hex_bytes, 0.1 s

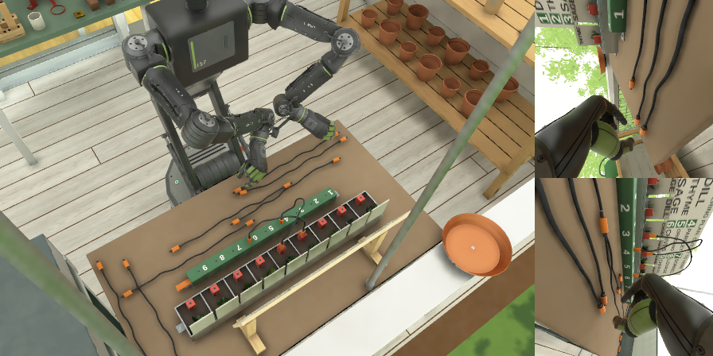R -46 1349 835, -65 62 -44, 55 -2 -84, 15, tips 15 26 125, 15 68 125, 7 43 74, -10 40 66, -21 40 59. L 265 1351 1059, 66 61 44, -56 1 83, 14, tips 15 -26 124, 15 -68 125, 7 -44 74, -10 -40 66, -21 -39 59. Base. Camera 2206, 2 85 53, 100 -3 0

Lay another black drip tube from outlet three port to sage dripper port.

8157FC7E27FF7EF800D908008008008008008008008008008008008008008008007F2803824800811800DA48008008008008008008008008008008008008008008007FF8827FE
